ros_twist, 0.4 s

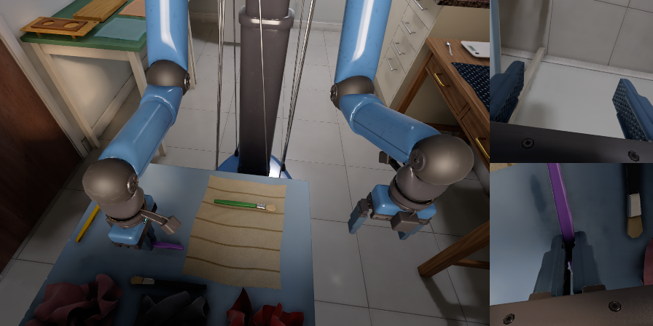R 574 -201 162, 1 0 -100, 100 -2 1, 10. L 506 292 219, 0 0 -100, 0 100 0, 94. Base. Camera 794 29 727, -65 -6 -76, -12 99 3

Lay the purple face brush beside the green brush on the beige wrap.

right_twist: {linear: {x: -0.107, y: 0.162, z: 0.011}, angular: {x: 0.00, y: 0.00, z: 0.00}}
right_gripper: {position: 0.008}
left_twist: {linear: {x: 0.000, y: 0.000, z: 0.000}, angular: {x: 0.00, y: 0.00, z: 0.00}}
left_gripper: {position: 0.094}
cmd_vel: {linear: {x: 0.000, y: 0.000}, angular: {z: 0.000}}
